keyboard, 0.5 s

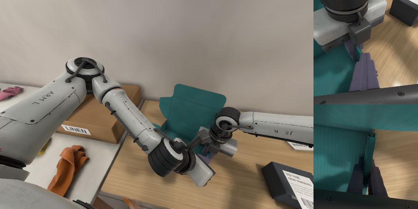R 225 495 233, 0 100 0, 85 0 -52, 9. L 189 415 185, 66 70 27, 49 -12 -86, 0. Base. Camera 511, 0 61 79, 100 0 0

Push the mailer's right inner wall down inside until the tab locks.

R> x1 L> a1 f2
